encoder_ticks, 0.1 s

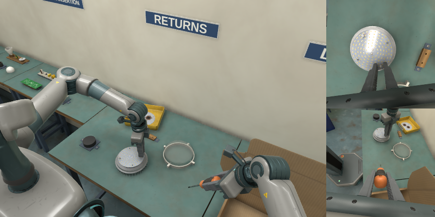R joints 99 89 -79 127 -58 77 -37, 421 -347 272, 15 55 -82, 97 -24 1, 32. L joints 94 22 -105 108 -91 76 -160, 543 45 59, 0 0 -100, 91 41 0, 19. Torso joints 664. Base. Camera -49 -470 968, 65 42 -63, 54 -84 -1
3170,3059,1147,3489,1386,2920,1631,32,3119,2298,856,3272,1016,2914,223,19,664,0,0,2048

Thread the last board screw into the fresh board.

3171,2982,1163,3535,1341,2914,1555,0,3145,2340,886,3293,1058,2921,274,19,664,0,0,2048
